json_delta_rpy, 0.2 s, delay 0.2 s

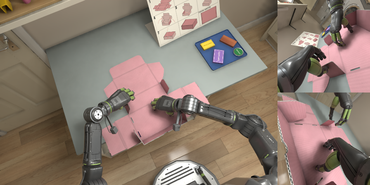R 477 -35 868, 4 0 -100, 74 68 3, 78, tips 16 2 124, 21 92 126, 4 99 126, -12 94 122, -28 93 108. L 581 105 927, 23 -28 -93, -20 93 -32, 31, tips 15 -25 124, 21 -70 125, 4 -72 125, -13 -70 122, -28 -72 110. Base. Camera 215 115 1867, 38 -8 -92, -40 -91 -9

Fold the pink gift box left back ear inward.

{"right": {"position": {"x": -2.0, "y": -0.6, "z": 1.6}, "rotation": {"roll": -0.1, "pitch": -5.1, "yaw": 0.0}, "grip": 0.85, "middle": {"middle_x": -0.3, "middle_y": -2.5, "middle_z": -0.1}}, "left": {"position": {"x": -6.2, "y": 5.9, "z": 7.4}, "rotation": {"roll": 0.5, "pitch": 4.9, "yaw": -0.4}, "grip": 0.35, "thumb": {"thumb_x": -2.2, "thumb_y": 18.9, "thumb_z": 6.4}, "index": {"index_x": 0.0, "index_y": -8.8, "index_z": 2.4}, "middle": {"middle_x": 0.0, "middle_y": -4.1, "middle_z": 1.8}}}
